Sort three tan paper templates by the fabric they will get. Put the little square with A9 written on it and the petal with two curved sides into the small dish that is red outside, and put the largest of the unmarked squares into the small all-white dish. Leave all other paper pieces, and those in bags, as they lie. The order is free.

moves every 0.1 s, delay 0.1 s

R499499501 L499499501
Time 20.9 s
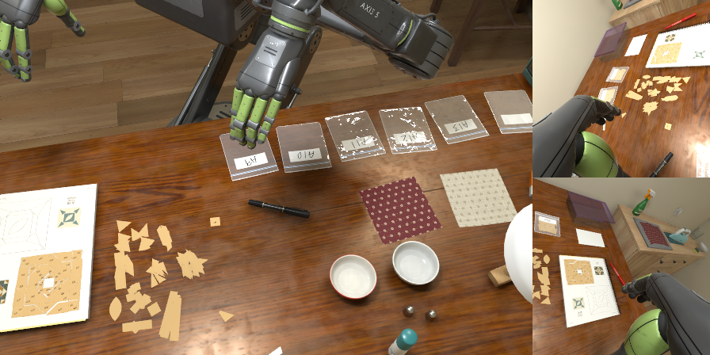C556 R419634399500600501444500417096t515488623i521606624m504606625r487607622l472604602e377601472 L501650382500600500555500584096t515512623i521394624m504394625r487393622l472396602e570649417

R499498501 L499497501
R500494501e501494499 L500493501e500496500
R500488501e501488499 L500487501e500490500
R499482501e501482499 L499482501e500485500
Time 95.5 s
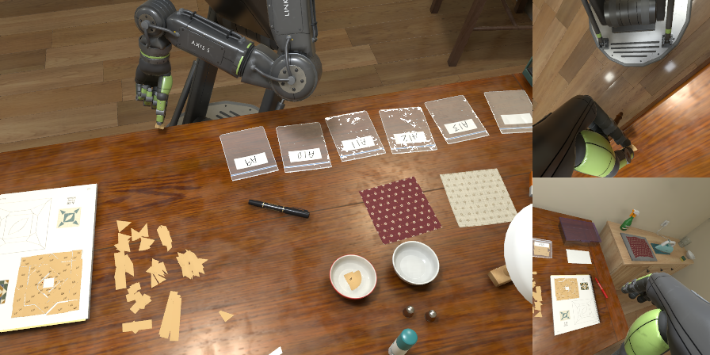C556 R418588399500600501444501417096t515488623i521606624m504606625r487607622l472604602e377554472 L444704424495563423522425437000t515463624i517450625m506456567r490459560l479460554e517668421

L531480467504494501500
L542490470504493501500
L546495472504493501500
L547497473504493501500
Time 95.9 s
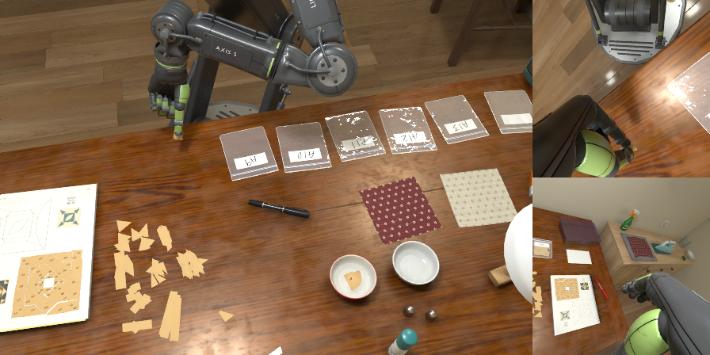C556 R419588399500600501444501417096t515488623i521606624m504606625r487607622l472604602e377554472 L459696409500568427529430435000t515463624i517450625m506457568r490459560l478460554e532658414

L546498473504493501500e551460501
L545499473505492501500
L546499472505492500500
L547498472504493501500
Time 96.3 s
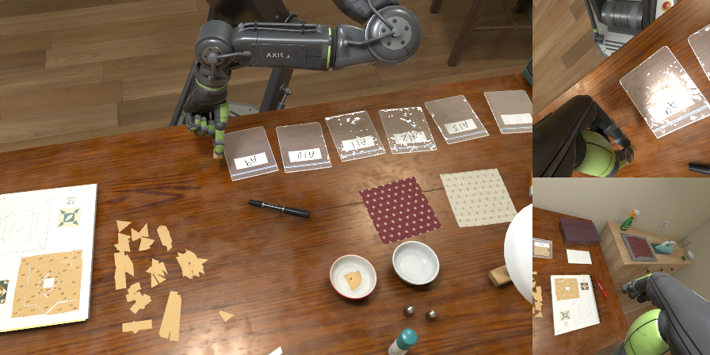C556 R419588399500600501444501417096t515488623i521606624m504606625r487607622l472604602e377554472 L480696397507573432538435434000t515463624i517450625m506457568r490459560l478460554e554640414

L547498473504493501500
L547498473504493501500
L547498472504493501500
L547497471504493501500
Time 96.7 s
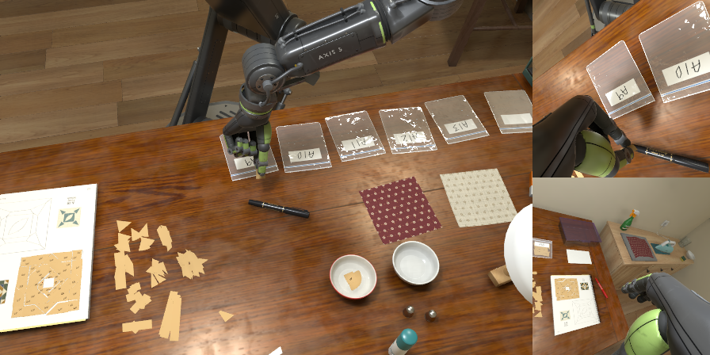C556 R419588399500600501444501417096t515488623i521606624m504606625r487607622l472604602e377554472 L501696385512578438545440434000t515463624i517450625m506457568r490459560l478460554e567615415

L546497471504492501500
L547498472504492501500
L547498472504493501500
L547497473504493501500
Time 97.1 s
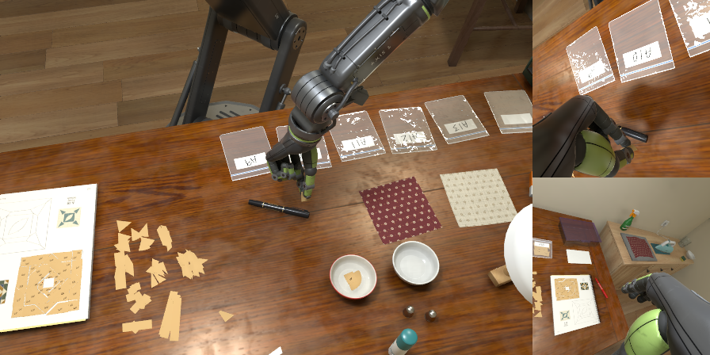C556 R419588399500600501444501417096t515488623i521606624m504606625r487607622l472604602e377554472 L522696372517582446554446435000t515463624i517450625m506457568r490459560l478460554e570597417

L547497473504493501500
L547498473504493501500
L547498473504493500500
L546498473505493500500
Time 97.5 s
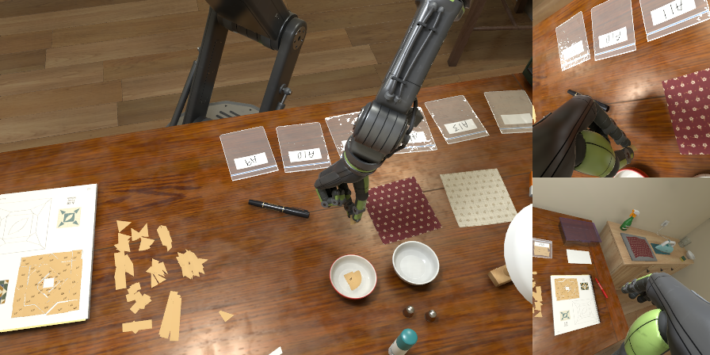C556 R419588399500600501444501417096t515488623i521606624m504606625r487607622l472604602e377554472 L542696359521586454562452438000t515463624i517450625m506457568r490459560l478460554e570595417

L546498472504494500500
L544499474503494500500
L540501478502495500500
L531503483
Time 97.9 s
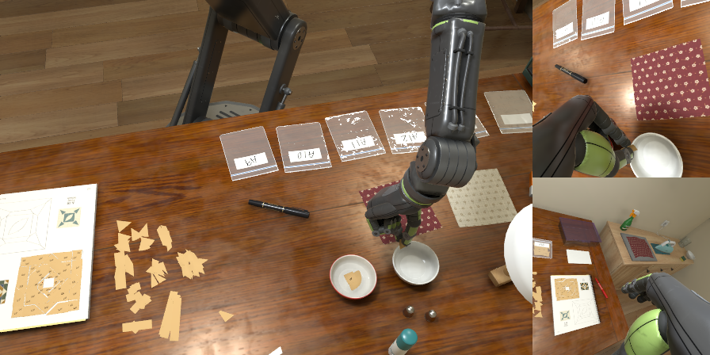C556 R419588399500600501444501417096t515488623i521606624m504606625r487607622l472604602e377554472 L562697347523589462568457441000t515463624i517450625m506457568r490459560l478460554e569606416

L520504490501499499500
L511503495i501507498
Lt500494499m500499499r500500499
L501499501t501496499i501506498
